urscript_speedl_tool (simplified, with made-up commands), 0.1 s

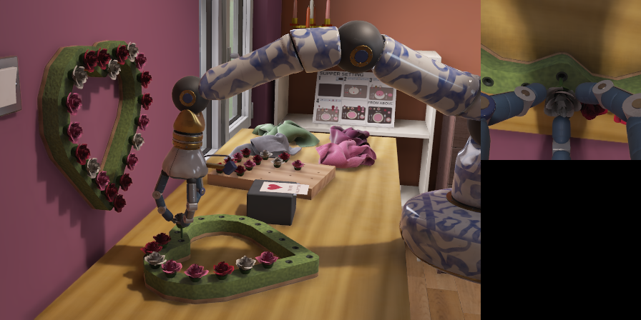R -116 436 1144, -9 100 1, -56 -4 -82, 31, tips 0 -23 146, 20 12 146, -20 12 146. Base. Camera 529, 0 27 96, 100 -1 0

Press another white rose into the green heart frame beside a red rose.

speedl(in_tool([0.008, -0.002, 0.046, 0.00, 0.00, 0.00]), a=5)
rq_move(226)
set_thumb([0.000, 0.000, 0.000])
set_index([0.000, 0.000, 0.000])
set_middle([0.000, 0.000, 0.000])
set_base([0.000, 0.000, 0.00])
